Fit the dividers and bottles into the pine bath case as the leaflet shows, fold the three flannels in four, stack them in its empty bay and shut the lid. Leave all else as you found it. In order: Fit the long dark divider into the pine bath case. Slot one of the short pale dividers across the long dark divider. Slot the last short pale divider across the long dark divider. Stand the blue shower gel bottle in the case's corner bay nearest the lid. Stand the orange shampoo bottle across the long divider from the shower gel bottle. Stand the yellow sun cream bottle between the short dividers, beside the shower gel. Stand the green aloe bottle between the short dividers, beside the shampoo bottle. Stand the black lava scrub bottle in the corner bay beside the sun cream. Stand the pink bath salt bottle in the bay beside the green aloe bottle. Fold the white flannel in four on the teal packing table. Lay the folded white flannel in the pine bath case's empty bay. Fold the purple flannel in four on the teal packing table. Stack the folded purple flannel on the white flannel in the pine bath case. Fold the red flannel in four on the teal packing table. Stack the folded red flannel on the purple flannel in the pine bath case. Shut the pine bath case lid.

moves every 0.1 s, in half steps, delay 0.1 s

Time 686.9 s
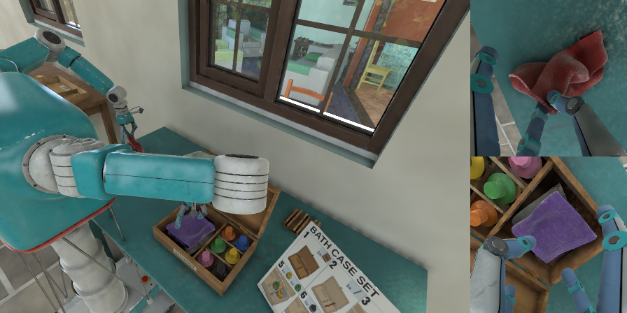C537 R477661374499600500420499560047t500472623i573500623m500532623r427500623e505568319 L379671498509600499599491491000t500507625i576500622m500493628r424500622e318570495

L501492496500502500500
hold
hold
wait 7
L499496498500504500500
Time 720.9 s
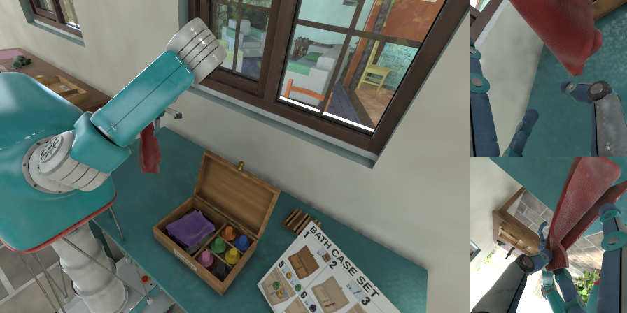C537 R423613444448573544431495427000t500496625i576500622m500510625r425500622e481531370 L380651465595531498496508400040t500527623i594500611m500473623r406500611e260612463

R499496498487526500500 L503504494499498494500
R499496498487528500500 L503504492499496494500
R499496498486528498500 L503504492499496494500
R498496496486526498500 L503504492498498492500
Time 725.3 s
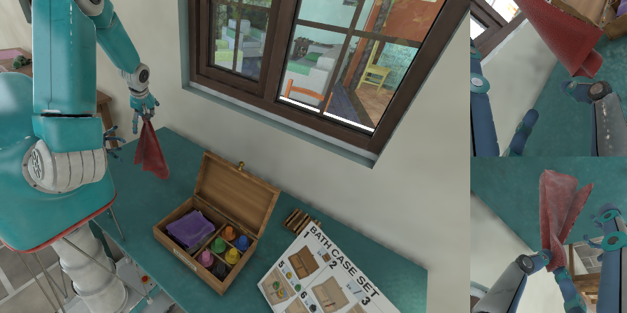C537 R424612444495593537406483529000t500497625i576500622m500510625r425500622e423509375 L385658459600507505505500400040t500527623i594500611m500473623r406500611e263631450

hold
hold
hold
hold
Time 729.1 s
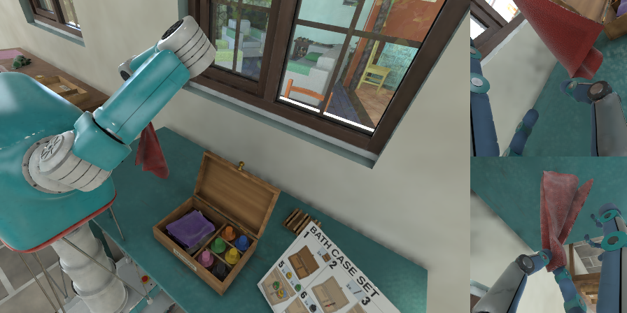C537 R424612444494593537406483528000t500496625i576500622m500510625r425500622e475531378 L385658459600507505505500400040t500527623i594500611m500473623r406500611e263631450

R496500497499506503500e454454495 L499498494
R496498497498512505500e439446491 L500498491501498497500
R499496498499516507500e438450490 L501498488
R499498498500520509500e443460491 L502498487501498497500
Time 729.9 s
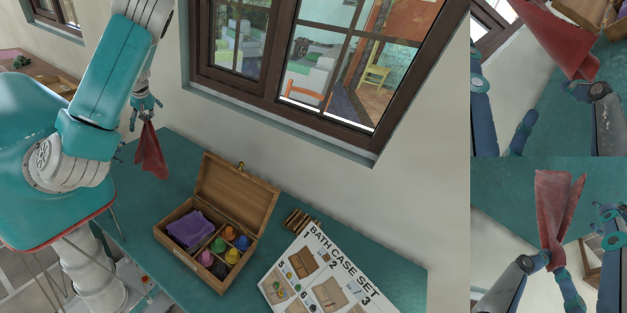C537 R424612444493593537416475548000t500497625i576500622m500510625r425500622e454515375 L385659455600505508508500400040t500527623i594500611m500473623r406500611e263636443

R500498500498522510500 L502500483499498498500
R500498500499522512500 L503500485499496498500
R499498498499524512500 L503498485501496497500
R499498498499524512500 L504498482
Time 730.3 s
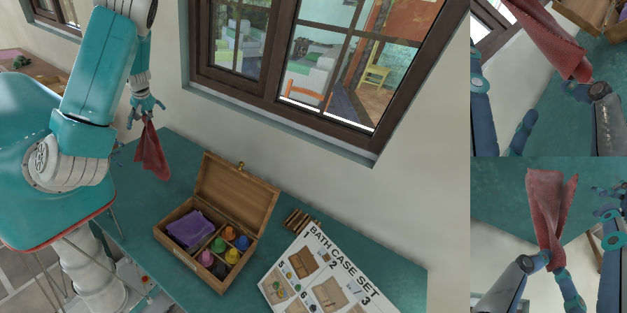C537 R424612444492592538428469561000t500497625i576500622m500510625r425500622e448512375 L386659452599503511511500401040t500527623i594500611m500473623r406500611e263639438

R497498499499524512500 L502498483501498497500
R499498498498524510500 L503498485501496497500
R501498497498522510500 L503498485
R499498498498520510500 L502498486499498498500
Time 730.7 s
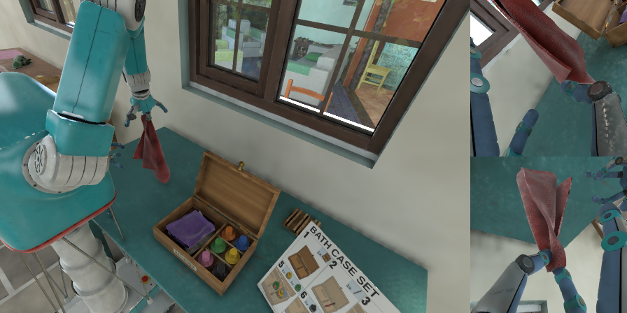C537 R424612444492592539443464574000t500497625i576500622m500509625r425500622e443510375 L387659449599501513513500401040t500527623i594500611m500473623r406500611e264642432

R500500500500516509500 L501500488499498498500
R500498500499514507500 L502500490
R499498498499510503500 L501498493502498499500
R499498498501506502500
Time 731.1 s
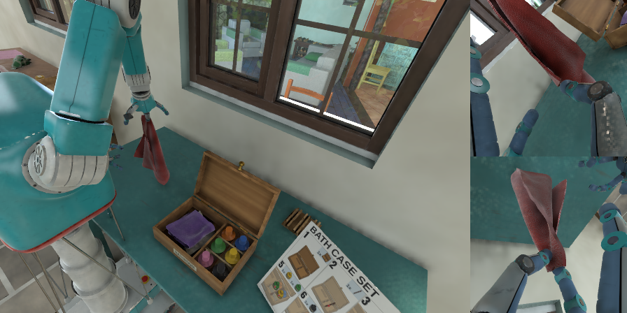C537 R424613443491592539455461580000t500497625i576500622m500509625r425500622e441510375 L387659446599500515515500401040t500527623i594500611m500473623r406500611e264643428

L499496498
hold
hold
hold
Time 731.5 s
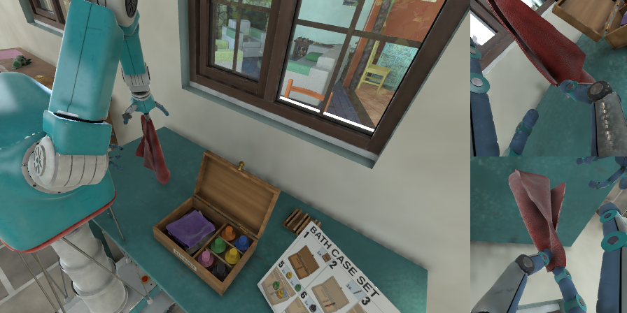C537 R424613443491591540458460581000t500497625i576500622m500509625r425500622e440510375 L387659446599500515515501401040t500527623i594500611m500473623r406500611e264643427

hold
hold
hold
hold
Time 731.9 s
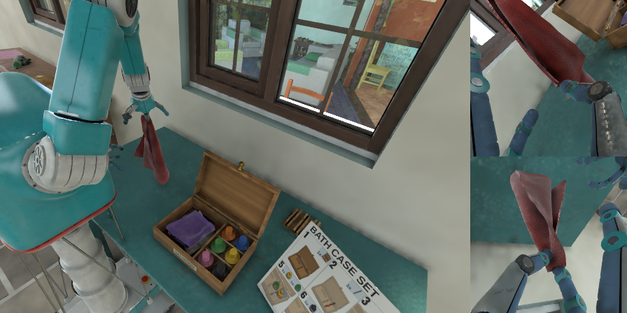C537 R424613443491591540457460581000t500497625i576500622m500509625r425500622e440510375 L387659446599500515515501401040t500527623i594500611m500473623r406500611e264643427

hold
hold
hold
hold
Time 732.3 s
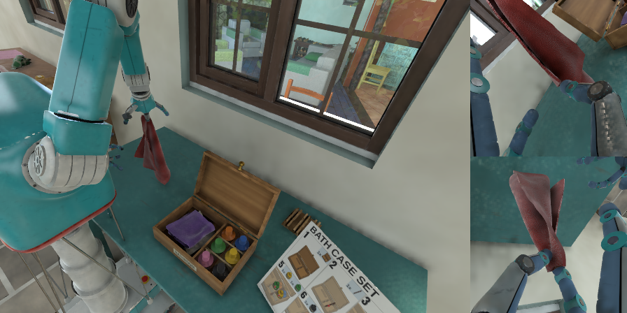C537 R424613443491591540457460581000t500497625i576500622m500509625r425500622e440510375 L387659446599500515515501401040t500527623i594500611m500473623r406500611e264643427

hold
hold
hold
hold
hold
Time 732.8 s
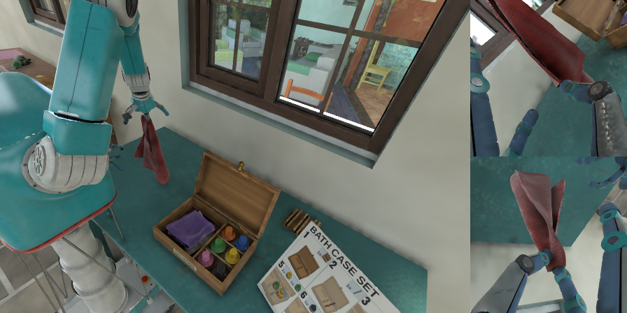C537 R424613443491591540457460581000t500497625i576500622m500509625r425500622e440510375 L387659446599500515515501401040t500527623i594500611m500473623r406500611e264643427

hold
hold
hold
hold
hold
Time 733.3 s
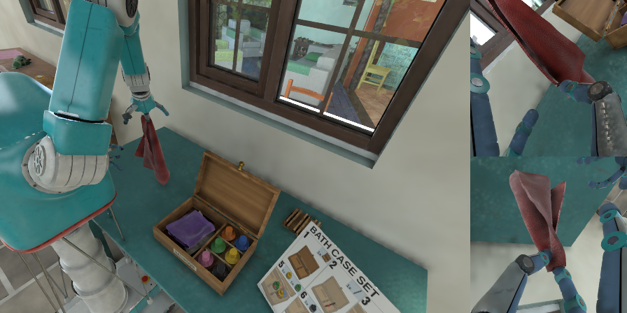C537 R424613443491591540457460581000t500497625i576500622m500509625r425500622e440510375 L387659446599500515515501401040t500527623i594500611m500473623r406500611e264643427

hold
L503498501
L507500501
L513500500
L518498500
L526498502
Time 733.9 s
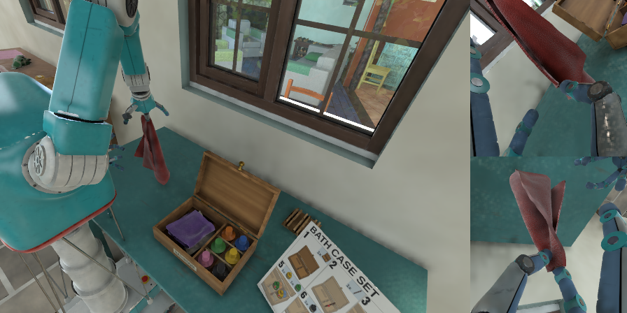C537 R424613443491591540457460581000t500497625i576500622m500509625r425500622e440510375 L389659446599500515515500401040t500527623i594500611m500473623r406500611e266645427

L531500504
L534500505
L536500504498502501500
L536498508
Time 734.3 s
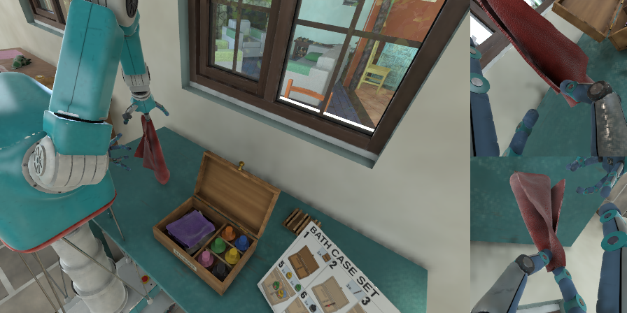C537 R424613443491591540457460581000t500497625i576500622m500509625r425500622e440510375 L396659447599500515515500401040t500527623i594500611m500473623r406500611e271649427

L535500511
L532500515
L529500516
L522498516
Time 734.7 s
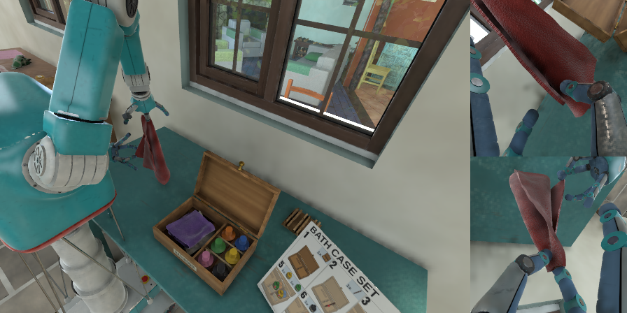C537 R424613443491591540457460581000t500497625i576500622m500509625r425500622e440510375 L404660450599500514514500401040t500527623i594500611m500473623r406500611e279652429

L515498512
L511496508
L506498503
L503498501
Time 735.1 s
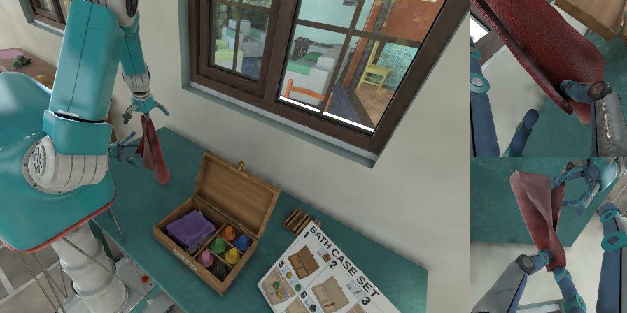C537 R424613443491591540457460581000t500497625i576500622m500509625r425500622e440510375 L407660452599500514514500401040t500527623i594500611m500473623r406500611e283654431

hold
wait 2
L501498497t500495500i502500498m500505500
hold
L502498495t500495500m500506500
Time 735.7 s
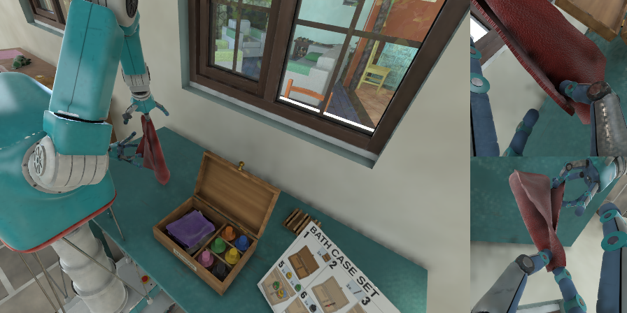C537 R424613443491591540457460581000t500497625i576500622m500509625r425500622e440510375 L407660452599500514514500401036t500525623i594500611m500475623r406500611e283654431

Lt500495500m500506500
L500498496t500495500m500506500
L500498496t500495500m500506500
L502498495t500495500m500506500
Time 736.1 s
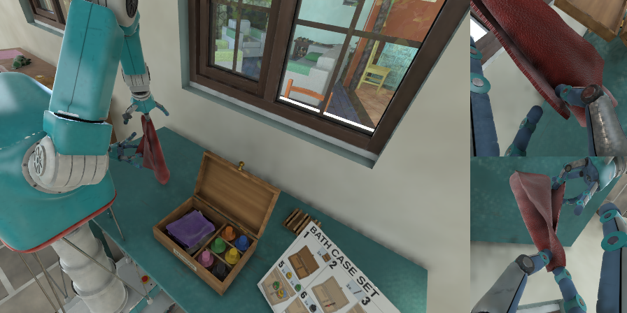C537 R424613443491591540457460581000t500497625i576500622m500509625r425500622e440510375 L408660451599500514514500401023t500518623i593500611m500482624r406500611e283654431

Lt500495500m500506500
L503498496t500495500m500506500
L502498495t500495500m500506500
L502498495t500495500m500506499
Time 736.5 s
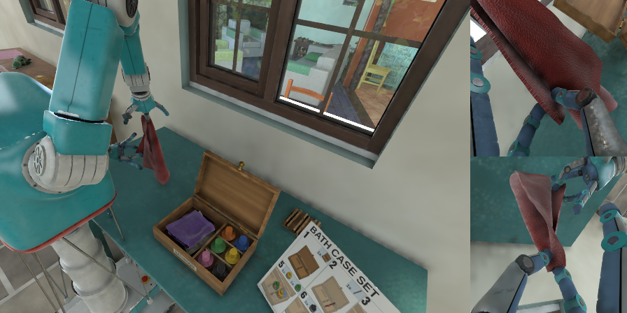C537 R424613443491591540457460581000t500497625i576500622m500509625r425500622e440510375 L408660451599500514514500401011t500513623i593500611m500488624r406500611e284655430

Lt500495500m500507499
Lt500495500m500506500
Lt500495500m500506500
Lt500494499m500508501
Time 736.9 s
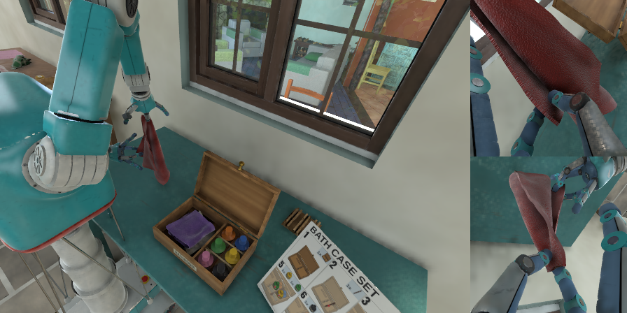C537 R424613443491591540457460581000t500497625i576500622m500509625r425500622e440510375 L408660450599500514514500401002t500508624i593500611m500493624r406500611e284655429

Lt500492499m500509500
Lt500491498
Lt500491495m500515493r498500498
Lt500481488i500500499m500530483r500500499
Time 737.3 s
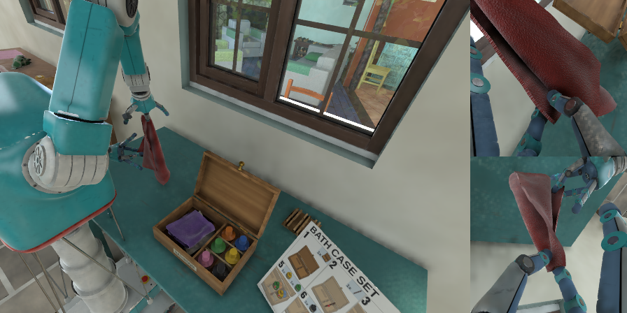C537 R424613443491591540457460581000t500497625i576500622m500509625r425500622e440510375 L408660450599500514514500401000t500507626i593500611m500493628r406500611e284655429

Lt500474480i498500502m500541470r503500502
Lt500472480i496500504m500542468r504500503
Li495500503r504500503
Lt500473480i495500503r503500502
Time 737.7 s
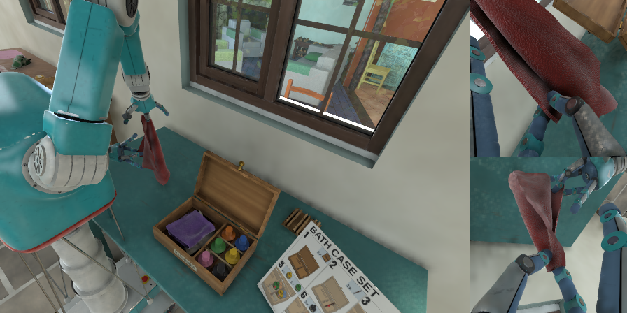C537 R424613443491591540457460581000t500497625i576500622m500509625r425500622e440510375 L408660450599500514514500401000t500506625i590500614m500497627r412500616e284655429

Li497500502
hold
R500498500500498500500 L499496498r499500499
R500498500502494499500e498500501 L498494501501502502500i502500499
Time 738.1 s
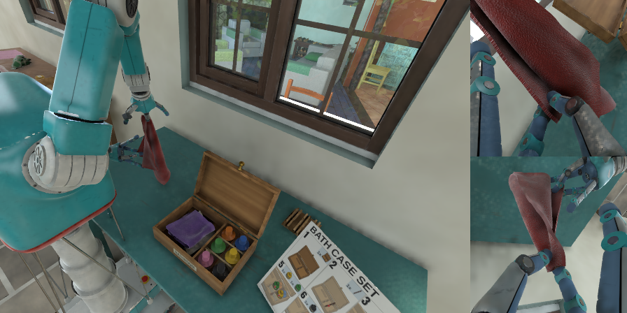C537 R424613443491591540457460581000t500497625i576500622m500509625r425500622e440510375 L408660450599500514514500401000t500506625i583500619m500497627r417500619e284655429

R501500497504490498500 L496494502501504506500
R501500497507486496500 L496492505500506509500
R503502496510482497500 L494490505501506511500
R505504497510478497500 L493488508502508512500e493492522
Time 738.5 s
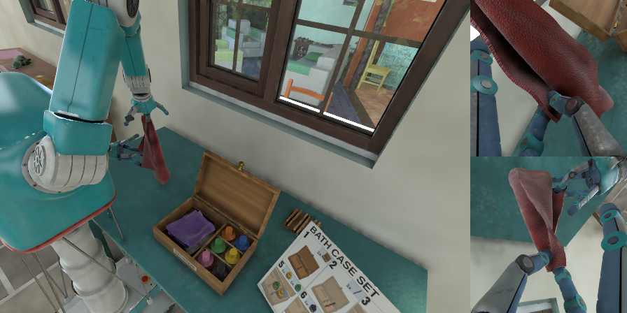C537 R424613443489590542450458576000t500496625i576500622m500510625r425500622e440510374 L408659451599505511511501401000t500506625i584500618m500497627r419500620e283654431

R505504497512474496500e524506499 L493488508500510513500e494490528
R504504498512474496500 L493488508500510513500
R504502498513474495500 L493486508500510513500
R504504495513474495500 L493486508501512515500
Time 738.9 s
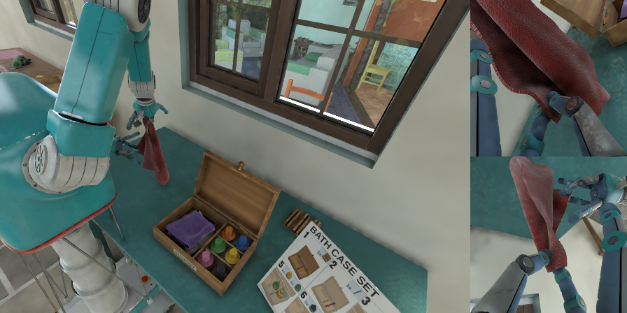C537 R425614443483587547436454562000t500497625i576500622m500510625r425500622e445511374 L406657452599515504504502400000t500506625i585500618m500497627r419500620e282652437

R504504495512474496500 L493486508499512516500
R505504497512474496500 L491488509501510515500
R504504498512472496500 L491486509500510513500
R504504495513472495500 L493486508500510513500
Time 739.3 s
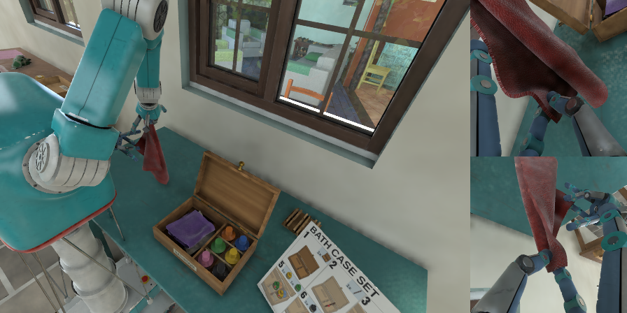C537 R426616443476583550424452543000t500497624i576500622m500510625r425500622e453513374 L405655454597526496496502400000t500505625i585500618m500497627r419500620e281648446

R505502497514474497500 L493486508501512515500
R505504497512474496500 L493486508501512515500
R505504497512474496500 L493486508501510515500
R505504497513474495500 L493484508503510514500
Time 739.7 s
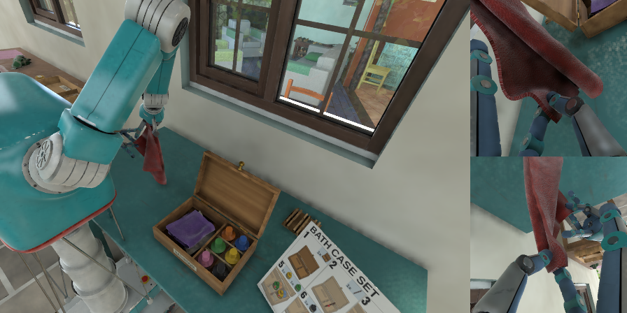C537 R427617442468579552416451523000t500497624i576500622m500510625r425500622e463518373 L403653456593536489487502401000t500505625i585500618m500497627r419500620e281641456

R504504495513474495500 L493482508503512514500
R504504495513474495500 L495482507502512512500
R507506496512474493500 L495482507502510512500
R507508496511474492500 L495482507503510514500
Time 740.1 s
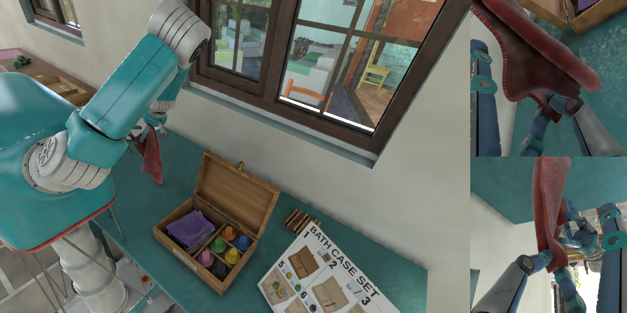C537 R428618442461575553412453501000t500497624i576500622m500510625r425500622e472523371 L402650458587545482479502402000t500505625i585500618m500497627r419500620e283634465

R506506495511476492500 L495480507503512514500
R508508494513476491500 L495478507505512513500
R510508493513476491500 L495478507505512513500
R510508493513476491500 L495476507505512513500
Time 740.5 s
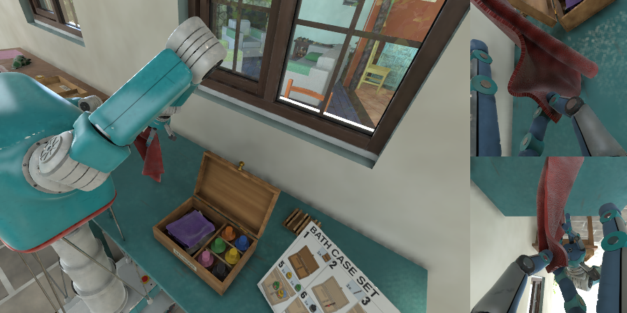C537 R430621441456573552410460480000t500498624i576500622m500510625r425500622e481530369 L400647459580555477471502404000t500505625i585500618m500497627r419500620e285627473

R510510493513476491500 L497476508505512513500
R508510494513474491500 L497476508507512512500
R508510494512476489500 L497476506507512512500
R510510493512476489500 L495476507505512513500
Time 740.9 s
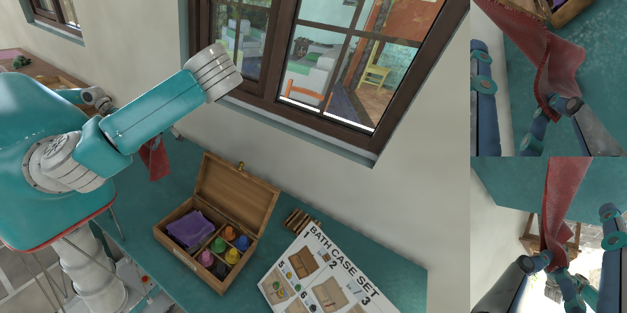C537 R432623439451572550414469461000t500498624i576500622m500510625r425500622e489539366 L400642461572563472462503408000t500505625i585500618m500497627r419500620e289620479

R508508494513476491500 L495476507504512512500
R510508493513476491500 L497476508506512511500
R510508493512476489500 L497474508507512512500
R510510493512476489500 L497474506507512512500
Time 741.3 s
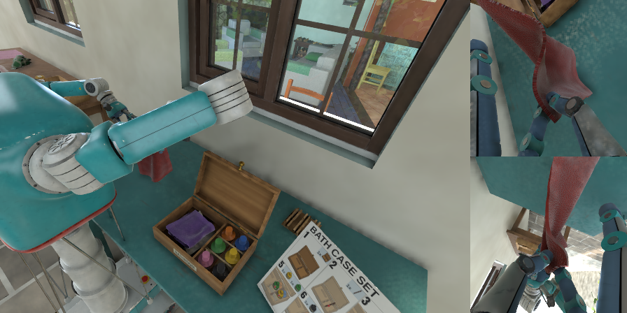C537 R434626438448571548420480443000t500498624i576500622m500510625r425500622e497549362 L399638462564571469454503411000t500505625i585500618m500497627r419500620e293614484

R507510492513476491500 L495476507507512512500
R507510492513476491500 L497476506505512513500
R508508494513476491500 L497476506504512512500
R508506494511478492500 L497478504506510511500
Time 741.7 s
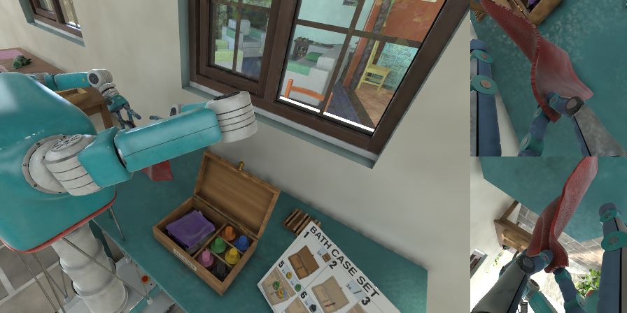C537 R436628437445571545431491428000t500498624i576500622m500510625r425500622e501558359 L398633464554578467446501416000t500505625i585500618m500497627r419500620e298609488

R506506495510484493500 L496482502505508509500
R504504495506488495500 L496486502503506505500
R501502497504492495500 L496490502502504504500
hold
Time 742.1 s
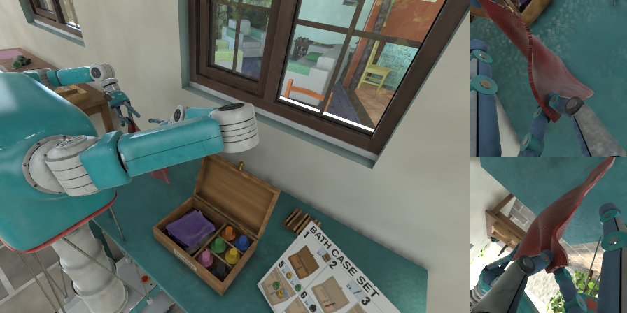C537 R437630436443571542439499421000t500498624i576500622m500510625r425500622e503563357 L397631465548581466441501419000t500505625i585500618m500497627r419500620e301605490

R499498498502498499500 L500496500501502502500
hold
hold
hold
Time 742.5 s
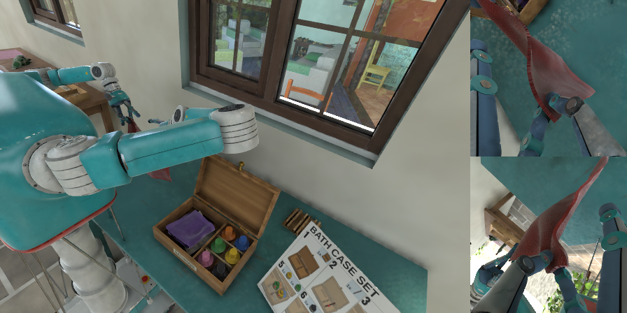C537 R437630436443571543440500420000t500498624i576500622m500510625r425500622e503564357 L397630465546582466440501420000t500505625i585500618m500497627r419500620e302604490

hold
hold
hold
hold
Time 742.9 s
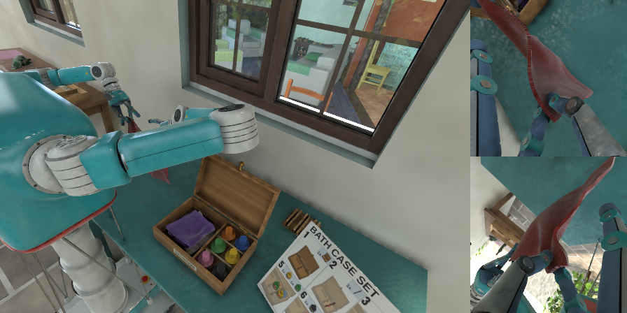C537 R437630436443571543440500420000t500498624i576500622m500510625r425500622e503564357 L397630465546582466441501420000t500505625i585500618m500497627r419500620e302604490

hold
hold
hold
hold
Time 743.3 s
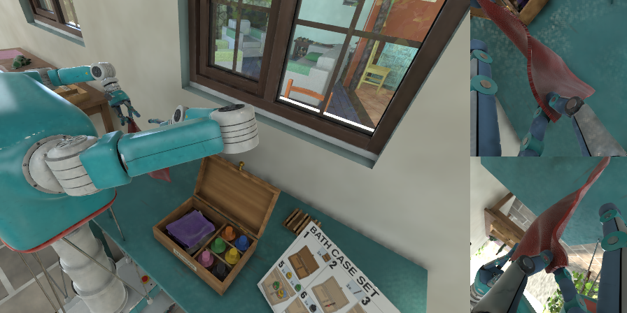C537 R437630436443571543440500420000t500498624i576500622m500510625r425500622e503564357 L397630465546582466441501420000t500505625i585500618m500497627r419500620e302604490

hold
hold
hold
hold
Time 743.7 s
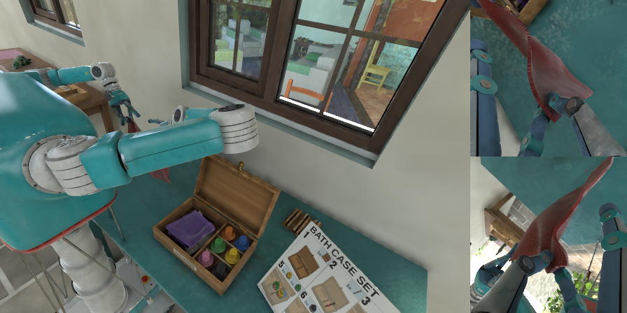C537 R437630436443571543440500420000t500498624i576500622m500510625r425500622e503564357 L397630465546582466441501420000t500505625i585500618m500497627r419500620e302604490

hold
hold
hold
hold
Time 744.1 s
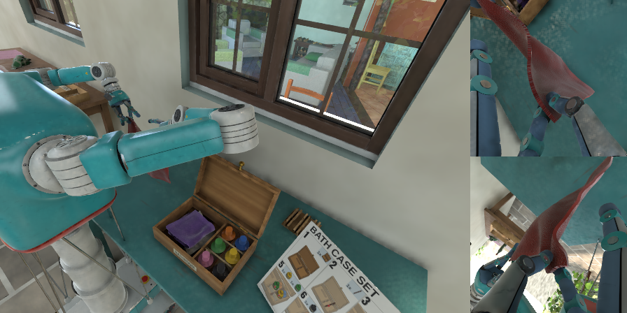C537 R437630436443571543440500420000t500498624i576500622m500510625r425500622e503564357 L397630465546582466441501420000t500505625i585500618m500497627r419500620e302604490

hold
hold
hold
hold
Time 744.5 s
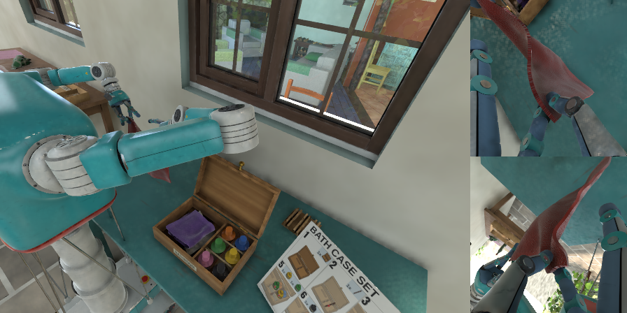C537 R437630436443571543440500420000t500498624i576500622m500510625r425500622e503564357 L397630465546582466441501420000t500505625i585500618m500497627r419500620e302604490

hold
hold
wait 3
R499498498499500498500 L500500500
R502500499495500496500 L501502502502500504500
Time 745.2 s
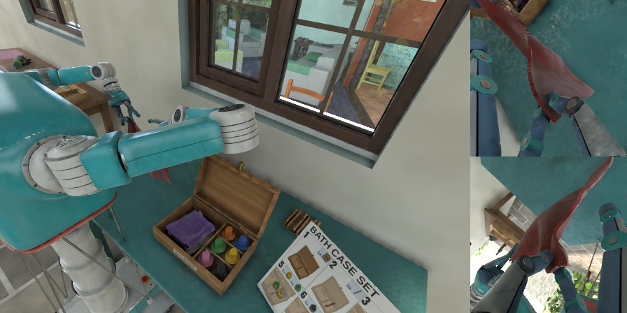C537 R437630436443571543440500420000t500498624i576500622m500510625r425500622e503564357 L397630465546582466441501420000t500505625i585500618m500497627r419500620e302604490

R503504501494500492500 L502506504504500507500
R505506504491500487500 L505508506507500510500
R507508505486500482500 L507514510508500511500
R510512506484500479500 L508518511510500515500
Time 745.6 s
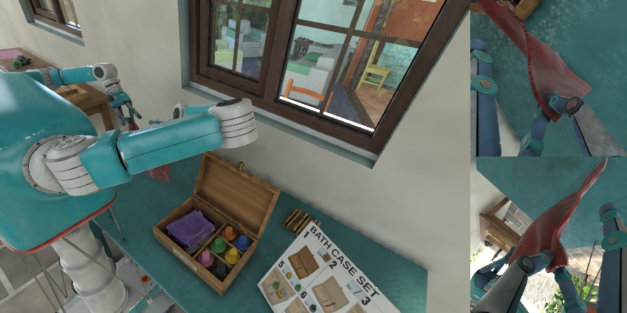C537 R438632436448576539440500420000t500498624i576500622m500510625r425500622e501561359 L398632466543585469441500420000t500505625i585500618m500497627r419500620e305603491

R513514507483500477500 L506522511511500517500
R513516507483500477500 L505522509513500516500
R509518504483500477500 L502524504511500512500
R504520503484500479500 L498524496508500511500
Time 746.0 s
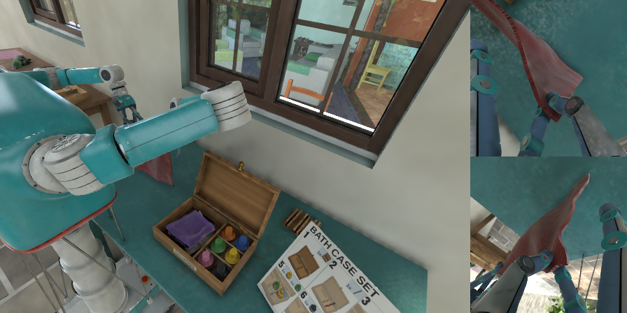C537 R441635438461587529440500420000t500498624i576500622m500510625r425500622e497556367 L399637469533591476441500420000t500505625i585500618m500496627r419500620e311602492

R499522498487500484500 L493522490507500510500
R496524493491500487500 L491518487506500508500
R490522485493500490500 L487516480
R485520481494500492500 L483514477502500504500
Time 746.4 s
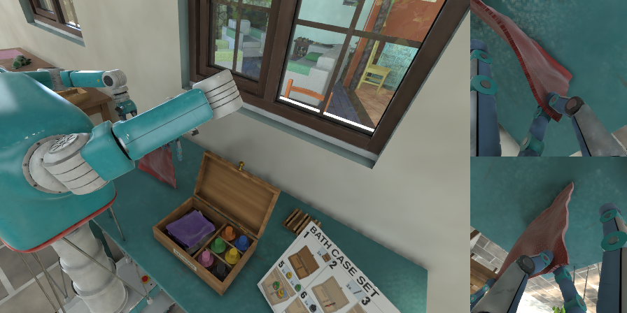C537 R442641438472594520440500420000t500498624i576500622m500510625r425500622e492553375 L398643468526595481441500419000t500505625i585500618m500496627r419500620e314603492

R482516478 L481514476502500504500
R482512474498498496500 L482510474502500504500
R480512470498498496500 L481510472502500504500
R478512471 L482510474
